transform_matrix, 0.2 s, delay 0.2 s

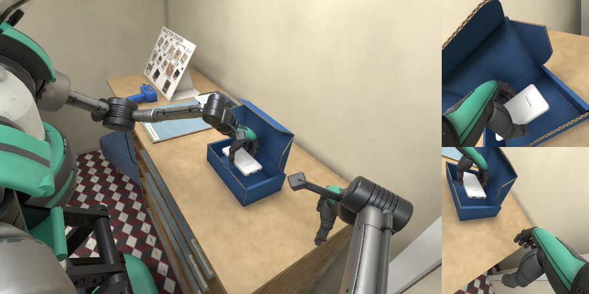R 556 -312 935, 0 1 -100, 83 55 0, 75, tips 15 2 124, 21 91 125, 4 92 125, -13 92 121, -27 92 108. L 570 -4 882, 2 0 -100, -100 3 -2, 62, tips 15 -8 124, 21 -85 125, 4 -85 125, -12 -85 122, -27 -81 109. Base. Camera 179 -435 1366, 45 65 -61, 85 -52 7
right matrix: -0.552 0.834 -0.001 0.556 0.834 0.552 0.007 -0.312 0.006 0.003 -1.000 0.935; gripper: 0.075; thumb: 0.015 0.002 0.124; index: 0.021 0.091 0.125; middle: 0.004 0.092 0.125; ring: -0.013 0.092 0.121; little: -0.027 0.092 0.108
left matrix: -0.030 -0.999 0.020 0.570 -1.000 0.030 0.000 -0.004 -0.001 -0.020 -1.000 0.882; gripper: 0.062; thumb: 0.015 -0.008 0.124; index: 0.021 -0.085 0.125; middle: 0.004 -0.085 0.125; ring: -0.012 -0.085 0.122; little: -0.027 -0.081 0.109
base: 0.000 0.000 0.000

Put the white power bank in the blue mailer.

right matrix: -0.552 0.834 -0.001 0.555 0.834 0.552 0.007 -0.311 0.006 0.003 -1.000 0.935; index: 0.021 0.092 0.125; ring: -0.012 0.091 0.121; little: -0.028 0.094 0.108
left matrix: -0.019 -0.999 0.026 0.575 -1.000 0.019 -0.001 -0.003 0.000 -0.026 -1.000 0.825; gripper: 0.048; thumb: 0.016 -0.038 0.119; index: 0.020 -0.068 0.123; middle: 0.004 -0.075 0.123; ring: -0.012 -0.080 0.122
